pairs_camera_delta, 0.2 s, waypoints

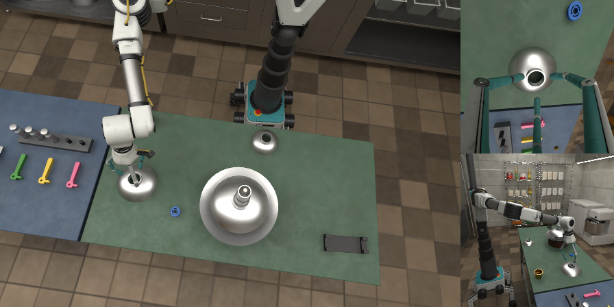R -361 78 1033, -16 50 85, -54 68 -50, 65, tips 0 -39 199, 34 19 200, -34 19 199. Base. Camera 1105, 5 -35 -93

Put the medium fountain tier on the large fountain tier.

position x=-4 y=+11 z=+23 rotation rx=-0.1 ry=-0.2 rz=-0.2 grip=+1 thumb thumb_x=+0 thumb_y=+0 thumb_z=+1 index index_x=-1 index_y=+0 index_z=+0 middle middle_x=+0 middle_y=+0 middle_z=+1 | base forward=+0 left=+0 turn_left=+0.0
